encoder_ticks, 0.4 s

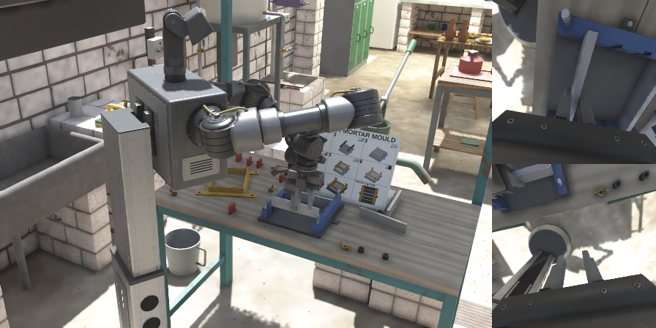R joints 103 27 -121 129 -63 -6 -25, 402 -200 1072, 0 0 -100, 53 -85 0, 32. L joints 79 -6 -114 70 -64 -2 109, 506 -7 935, 0 0 -100, 85 53 0, 12. Torso joints 917. Base. Camera -505 -1402 1933, 45 78 -43, 87 -49 1
3219,2355,671,3512,1330,1978,1762,32,2952,1981,746,2842,1315,2024,3293,12,917,0,0,2048

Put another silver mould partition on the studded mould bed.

3219,2354,671,3514,1330,1977,1764,32,2940,1978,740,2827,1324,2019,3284,0,917,0,0,2048
